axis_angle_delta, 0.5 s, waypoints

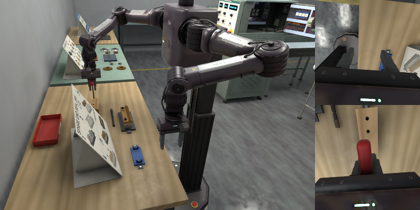R 518 -243 131, 0 4 -100, 100 0 0, 17. L 226 410 168, 0 0 -100, 100 0 0, 64. Base. Camera 478 1036 725, -25 -83 -49, -96 26 4

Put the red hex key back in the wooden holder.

right position: 0.7 -1.1 -0.6; rotation: -0.50 -0.60 0.62 0.5; gripper: 0.0
left position: -0.1 0.1 -0.1; rotation: -0.96 0.12 -0.27 0.6
base: 0.0 0.0 0.0
